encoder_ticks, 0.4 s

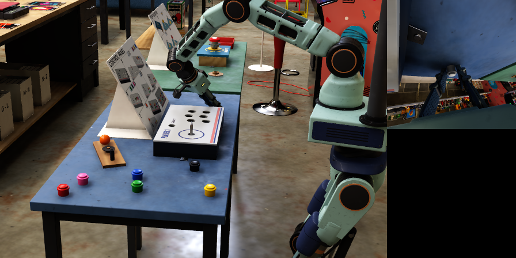R joints 0 63 -18 75 -26 63 -52, 515 -269 885, -36 -56 -74, 84 -54 0, 30. Torso joints 409. Base. Camera -76 1731 1579, 30 -89 -36, -94 -33 2
2047,2767,1844,2903,1757,2762,1451,30,409,0,0,2048

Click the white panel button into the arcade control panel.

2047,2766,1846,2904,1759,2762,1450,41,409,0,0,2048
